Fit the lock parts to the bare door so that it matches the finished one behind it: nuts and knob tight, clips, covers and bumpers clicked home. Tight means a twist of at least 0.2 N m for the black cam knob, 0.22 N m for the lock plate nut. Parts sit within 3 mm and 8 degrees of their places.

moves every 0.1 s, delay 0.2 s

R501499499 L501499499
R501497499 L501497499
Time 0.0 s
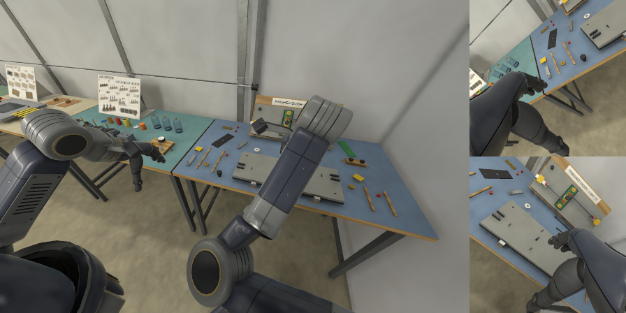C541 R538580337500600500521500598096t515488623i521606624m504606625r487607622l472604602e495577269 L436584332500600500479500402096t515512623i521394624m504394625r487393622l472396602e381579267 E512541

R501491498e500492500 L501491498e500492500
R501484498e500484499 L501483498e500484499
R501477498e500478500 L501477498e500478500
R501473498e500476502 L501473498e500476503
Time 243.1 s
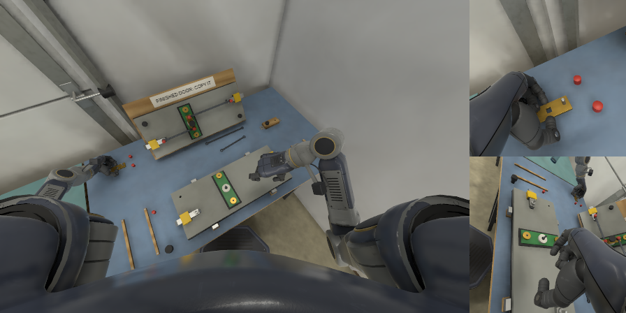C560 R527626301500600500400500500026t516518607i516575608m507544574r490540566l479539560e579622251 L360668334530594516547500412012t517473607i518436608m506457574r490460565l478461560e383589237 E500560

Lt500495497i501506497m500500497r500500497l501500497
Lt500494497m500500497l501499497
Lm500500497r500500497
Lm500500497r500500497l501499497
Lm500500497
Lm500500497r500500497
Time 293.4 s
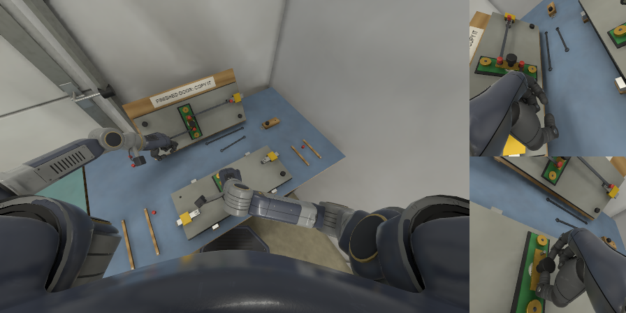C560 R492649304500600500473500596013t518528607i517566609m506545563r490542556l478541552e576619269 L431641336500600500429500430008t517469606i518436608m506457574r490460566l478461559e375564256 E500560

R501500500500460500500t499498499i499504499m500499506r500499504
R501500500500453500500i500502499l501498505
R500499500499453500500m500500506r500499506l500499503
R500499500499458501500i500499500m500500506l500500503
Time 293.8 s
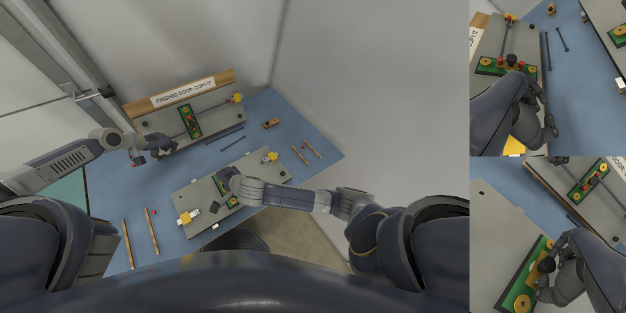C560 R492649304501600500429500571019t517523607i517571608m506544567r490541559l478541554e590604283 L430641336500600500429500430008t517469606i518436608m506457574r490460566l478461559e374564256 E500560

R500499500500464501500r500500504l500500503e505443543
R500499499500467501500r500500502l500500502
R499499500500468501500m500500501r500500502e487453533
R499499501500468501500l501500501
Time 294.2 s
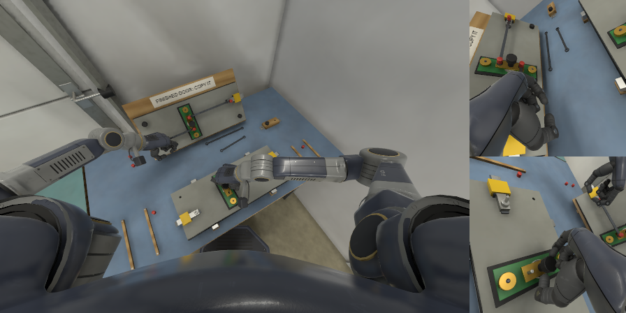C560 R492649304501600500401501517019t517523606i517571608m506544573r490540564l478540558e593580301 L430641336500600500429500430008t517469606i518436608m506457574r490460566l478461559e374564256 E500560

R500499501500467500500
R500499499500464500500
R499499497499460501500l500499501
R499499497499453501500
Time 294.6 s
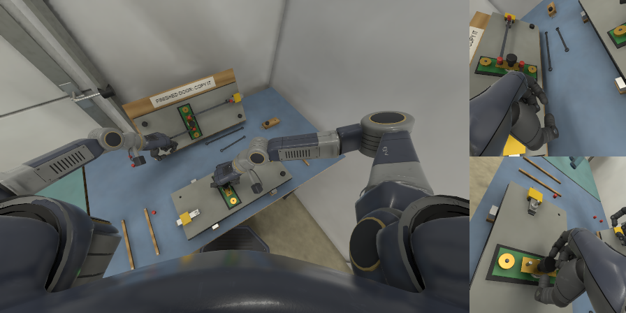C560 R492649305501600501405501468019t517523606i517570608m506544574r490540566l479540559e586573309 L430641336500600500429500430008t517469606i518436608m506457574r490460566l478461559e374564255 E500560

R499499498500448500500e456505515
R499499498500446500500e448496517
R500500498500445500500
R500501497500445500500e444492510
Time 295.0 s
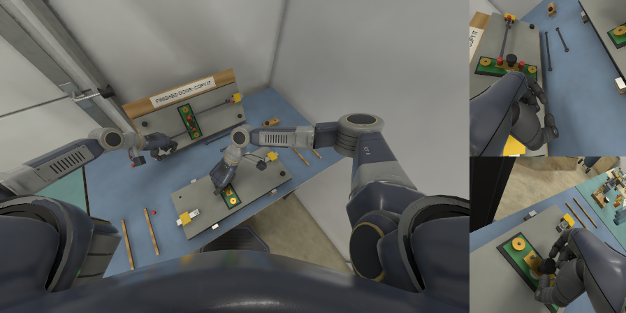C560 R491649304500600500451500413018t517524606i517570608m506544574r490540566l478539560e569575314 L430641336500600500429500430008t517469606i518436608m506457574r490460566l478461559e374564255 E500560

R501501498500451500500
R501500499501471499500
R502500499
R503500500500499500500
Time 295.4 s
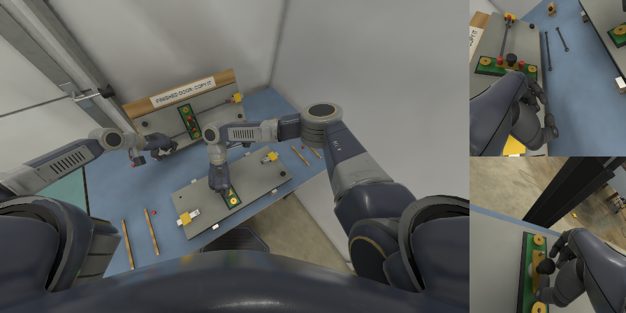C560 R491649303499600499523499403018t517524606i517570608m506544574r490540566l478539560e551573317 L431641336500600500429500430008t517469606i518436608m506457574r490460566l478461559e375564255 E500560

R502500500500500500500
hold
Rt501505500i501495500
hold
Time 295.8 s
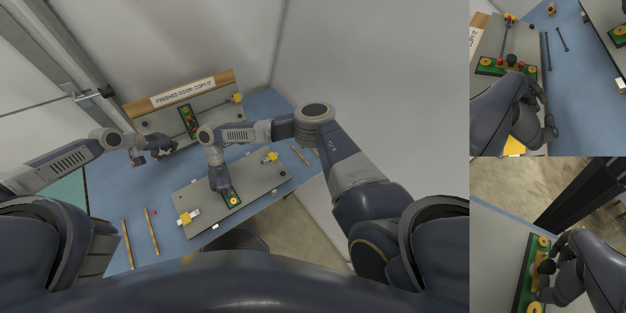C560 R491649303500600499527499404018t517524606i517570608m506544574r490540566l478539560e550573317 L431641336500600500429500430008t517469606i518436608m506457574r490460566l478461559e374564256 E500560

Ri500495500
Rt500501500i501495500
R501500499500501500500t499497500i500495500
Rt500503498i501495497l501500499
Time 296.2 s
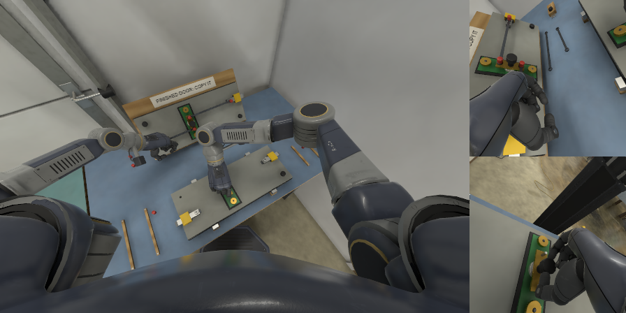C560 R491649303500600500526500404012t518527607i517566608m506544574r490540566l478539560e550573317 L431641336500600500429500430008t517469606i518436608m506457574r490460566l478461559e375564255 E500560

Rt501514494i502487492m500500497r500500497l501501498
Rt502523490i504480487l501500497
R501499500500502500500t503522489i505479486m500500497r500500497l501500497
R501499500500507500500t503524488i505476485m500500497r500500497l501500497
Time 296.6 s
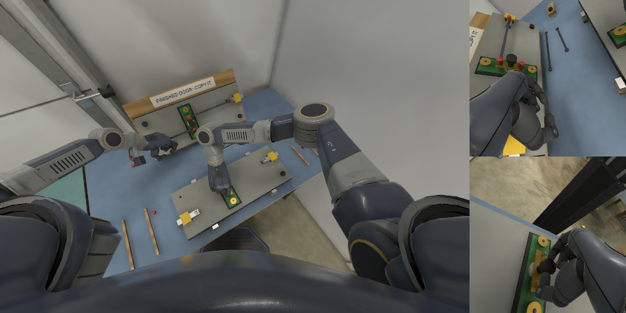C560 R491650303500600500526500403011t517528606i518564607m506544572r490540565l479539559e550573317 L431641336500600500429500430008t517469606i518436608m506457574r490460566l478461559e374564256 E500560

R501499500500514501500m500500497r500500497e513501500
R501499500500524501500m500500497r500500497l500500498
R501500500500534500500t502524487m500500497r500500497l500500498e532504497
R502500501500544500500
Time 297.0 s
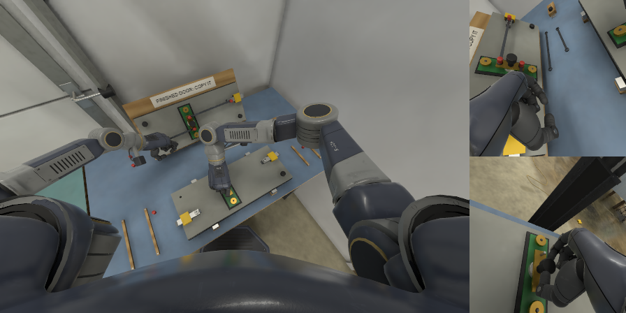C560 R491649304500600500510500401010t518529607i518564608m506544569r490540561l479539555e556574317 L431641336500600500429500430008t517469606i518436608m506457574r490460566l478461559e375564256 E500560

R502500501501550500500m500500497r500501497l500501498e549506489
R502500501500552500500
R503500500500551500500e544499485
R503500500500547500500i505475483m500501498r500501499l500501499
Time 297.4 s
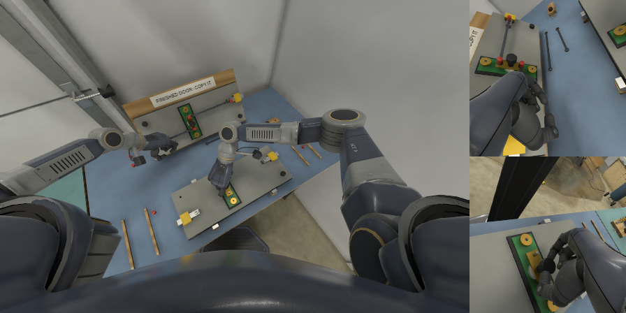C560 R491649304500600500445500416010t518529607i518564608m507544565r490540558l479540553e576576312 L431641336500600500429500430008t517469606i518436608m506457574r490460566l478461559e374564256 E500560

R503501500500542500500e526487492
R503501500501536500500
R503501499501532500500r499501499l500501499e513494495
R503500499500530500500e515517485
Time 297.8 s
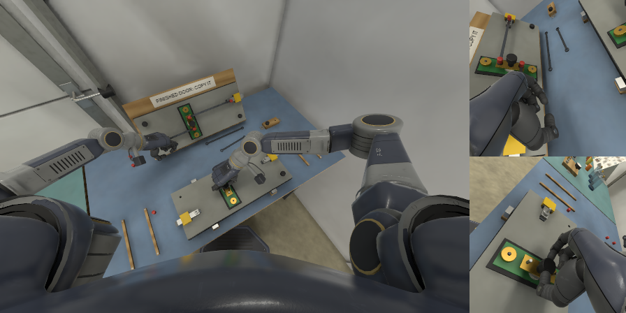C560 R491649304500600500405500470010t517529607i518564609m507545563r490541557l478541552e588571309 L430641336500600500429500430008t517469606i518436608m506457574r490460566l478461559e374564256 E500560

R503500498500529500500
R503501499500530500500r500502499
R503501500500528500500
R502500500501518500500
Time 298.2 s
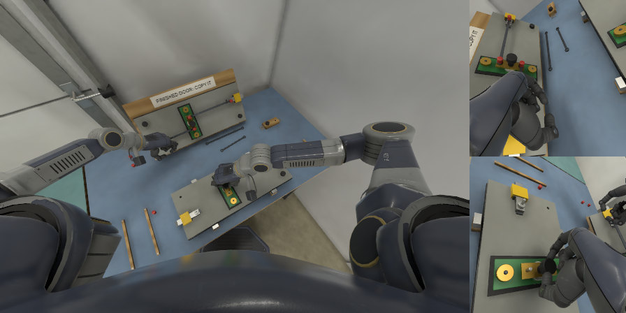C560 R491649304500600500401500514010t512529607i518564609m507545563r490542556l478542551e594582300 L431641336500600500429500430008t517469606i518436608m506457574r490460566l478461559e375564256 E500560

Rt511523486
hold
hold
R502500500500493499500t506513494i501486493
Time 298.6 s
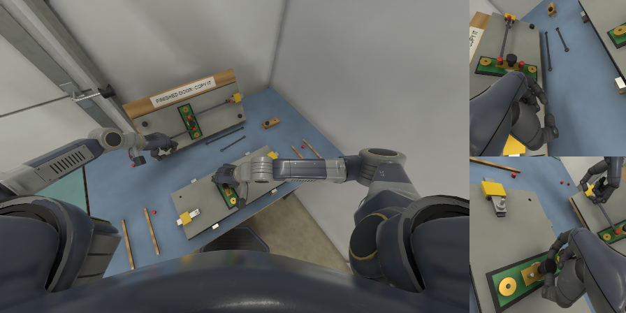C560 R491649304499600500406499534010t510530607i519564609m507545563r490543555l478542551e594590295 L430641336500600500429500430008t517469606i518436608m506457574r490460566l478461559e375564256 E500560

R502500500500487499500t499500500i500499500
R502500500500490500500t498498500i500501500
Rt498497500i501503500
R502498499t498495501i500504500
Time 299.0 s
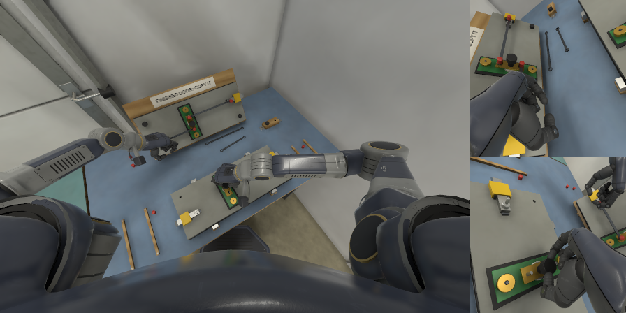C560 R491649304500600500403500523010t511529607i518565609m507545563r490543555l478542551e594583299 L430641336500600500429500430008t517469606i518436608m506457574r490460566l478461559e374564256 E500560

R502495499t501494499i499507499m500499503r500499502l500499501
R501489499t504496500m500500506r500496503l501497503
R500486499t506498499i499503499m500500506r500499505l500499504
R500490499t505499500m500500506r500499504l500499503
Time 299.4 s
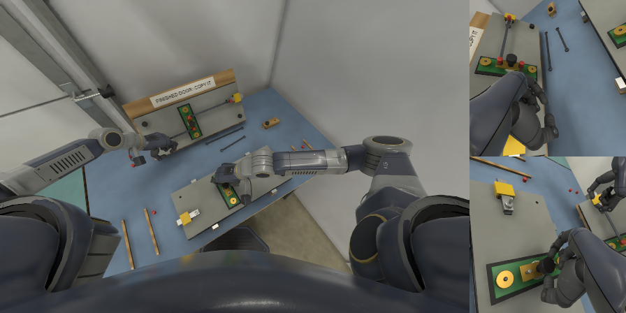C560 R491648304500600499402500522019t510524607i518571608m507544564r490543556l478541551e594582300 L430641336500600500429500430008t517469606i518436608m506457574r490460566l478461559e374564256 E500560

Rt503500500i499499500m500499505r500500507l501500506
Rt502500500m500499504
Rm500500503l501499504
R502499499501500500500t501496500i500504500 L502500499500499500500
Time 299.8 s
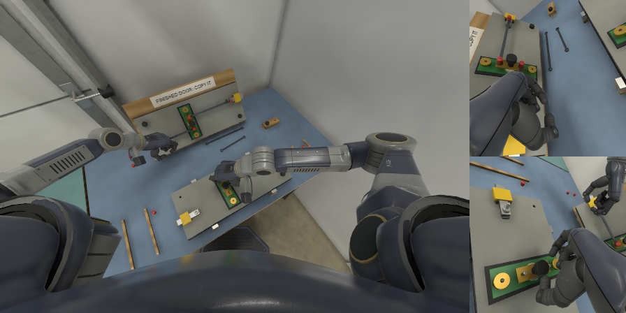C560 R491644304500600500402500522021t515522607i517572608m507544572r490540563l479539557e594581300 L430641336500600500429500430008t517469606i518436608m506457574r490460566l478461559e374564256 E500560

R505494504502499500500t499489506i499512508r500500501 L509502503501494499500e501495510
R509490510503498500500t499485514i499515517 L518505507502488498500e502495516
R513491516504497501500t501485516i499511515 L523507508502483497500e504513510
R515495520504497501500t501491511 L525507509502480497500e507534501
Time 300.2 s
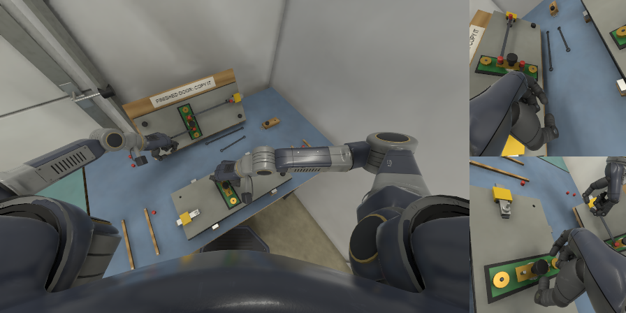C560 R493643306500600502402500520031t516516610i516579613m506544574r490540566l479539560e596578301 L433642337501600501434501425008t517469606i518436608m506457574r490460566l478461559e375562259 E500560

R517498521505497501500i500503502 L525506510502477497500e514552496
R518498522506496501500 L526507511503474496500
R518499523506496501500t499499501 L526507512503471496500e531565496
R519499524506496501500 L526507512503470497500e534552507
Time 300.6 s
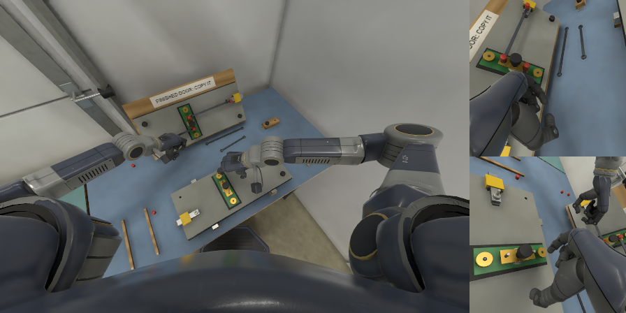C560 R499641315498600508401497515047t517504624i515589625m506544574r490540566l479539560e601570299 L444645342505600504460506408008t517469606i518436608m506457574r490460566l478461559e381584257 E500560

R523500529507495501500t499499500 L532510515503468496500e545552514
R527500537508493501500t499500500 L540512519504464494500e562558517
R531500542510493501500 L546515520504465492500e570550521
R534500544511492501500 L549517521503472491500e561531525
